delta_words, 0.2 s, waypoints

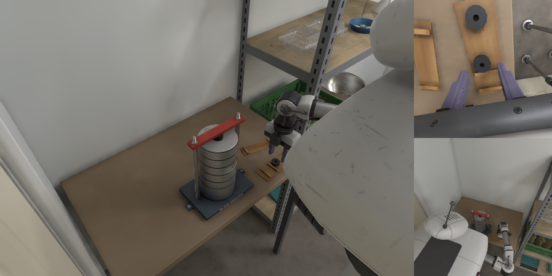R 240 753 718, 0 100 -1, 67 -1 -75, 44. Base. Camera 809, -1 68 73, 100 2 0

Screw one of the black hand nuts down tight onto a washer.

R down 3 ccw 1 B500500500
